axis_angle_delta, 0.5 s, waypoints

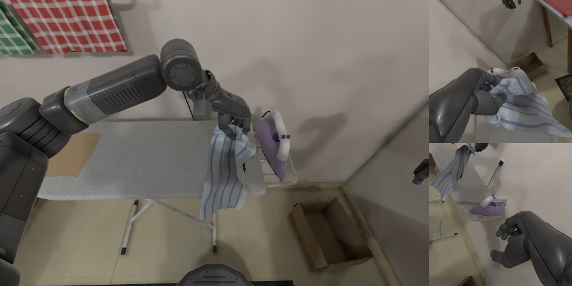R 281 -499 1081, 21 17 -96, 74 62 27, 29, tips 15 25 125, 21 69 125, 4 69 125, -12 69 122, -28 71 109. L 406 -46 1119, -1 0 -100, -23 97 0, 0, tips 20 -52 120, 22 -65 125, 5 -41 121, -12 -51 122, -28 -53 109. Base. Head 0 49. Camera 69 -3 1479, 66 0 -75, 0 -100 0

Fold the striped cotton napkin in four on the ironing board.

right rotation: -0.95 -0.27 0.13 0.1; gripper: 2.9; thumb: 0.0 0.0 0.0; index: 0.0 0.0 0.0; middle: 0.0 0.0 0.0; ring: 0.0 0.0 0.0; little: 0.0 0.0 0.0
left position: 2.5 0.1 -1.7; rotation: -0.03 -0.01 1.00 6.8; thumb: 0.0 -2.5 -1.6; index: -0.2 2.0 -0.8; middle: 0.1 0.3 -0.2; ring: 0.0 0.0 0.0
base: 0.0 0.0 0.0
head: 0.2 0.0
